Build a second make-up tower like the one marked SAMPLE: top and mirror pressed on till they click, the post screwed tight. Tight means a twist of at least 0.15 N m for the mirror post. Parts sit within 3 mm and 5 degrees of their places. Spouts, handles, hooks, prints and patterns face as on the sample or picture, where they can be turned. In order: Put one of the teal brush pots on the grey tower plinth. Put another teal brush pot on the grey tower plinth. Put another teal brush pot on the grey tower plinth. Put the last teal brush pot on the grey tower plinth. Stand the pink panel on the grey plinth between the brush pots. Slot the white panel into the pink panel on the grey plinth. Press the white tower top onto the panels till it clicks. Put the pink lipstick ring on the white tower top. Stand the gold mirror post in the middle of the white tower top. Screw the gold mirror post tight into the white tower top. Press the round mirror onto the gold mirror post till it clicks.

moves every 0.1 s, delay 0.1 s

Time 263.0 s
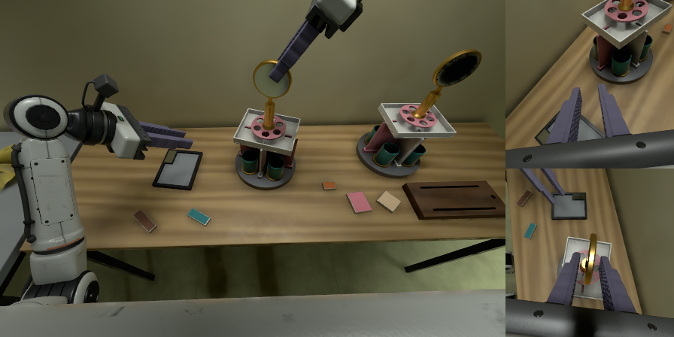C554 R512557352452586514527500596030e599514293 L455597340555568548565501424026e421603252

R506452491499497501500 L476499499
R500454482499498502500 L485499499
R495462471500501503500e509483486 L493499500
R492471461501504504500e517485481
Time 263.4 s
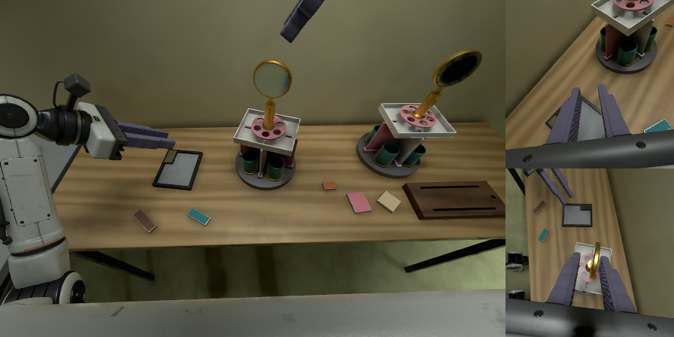C554 R514536346449585512524501597030e599507290 L446597339555568548565500424026e416601251

R491478455501506504500 L500500500
R492483453501507505500
R499489453502509506500
R506494454503510507500
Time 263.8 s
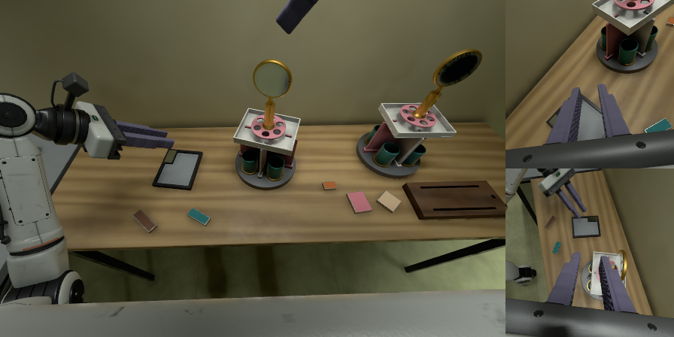C554 R511527326445581519534500594030e608502281 L446597339555568548565501424026e416601251

R507507459503512508500
R504521468504513508500
R495531479504512507500e517508480
R486534487503510505500
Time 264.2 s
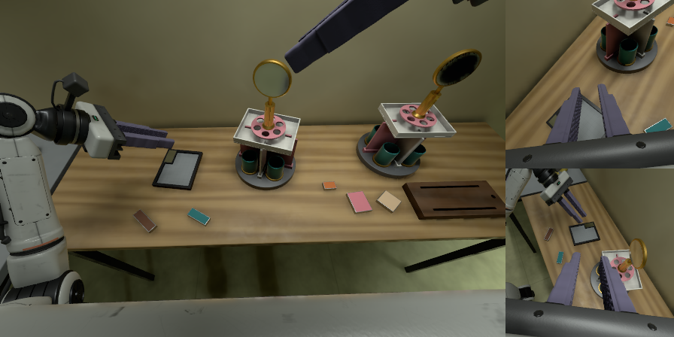C554 R513532310441572536551499586030e621505268 L446597339555568548565501424026e415601252

R485526492501507504500
R490516496500504502500
R496507499500501501500
hold
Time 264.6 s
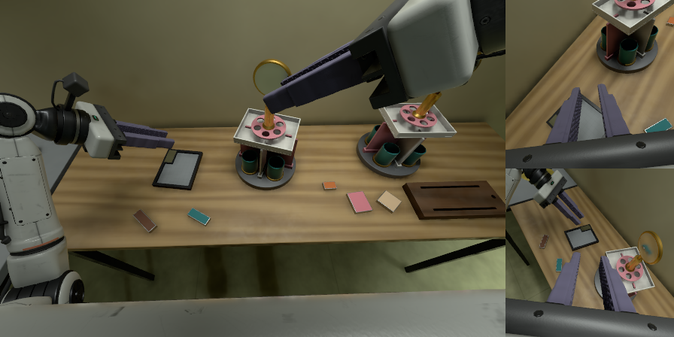C554 R508542307441568543559500581030e622505267 L446597339555568548565501424026e416601251

hold
R500500500
hold
hold
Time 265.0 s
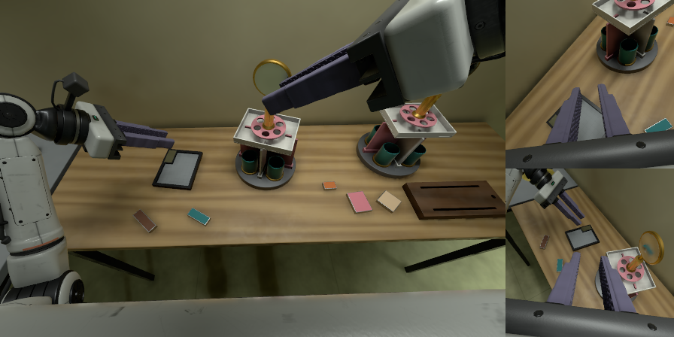C554 R508542307441568543559500581030e622506267 L446597339555568548565501424026e416601251

hold
hold
hold
hold
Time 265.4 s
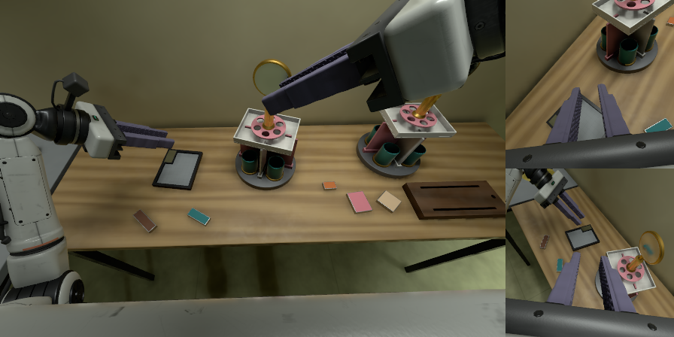C554 R508542307441568543559500581030e622506267 L446597339555568548565501424026e416601251

done
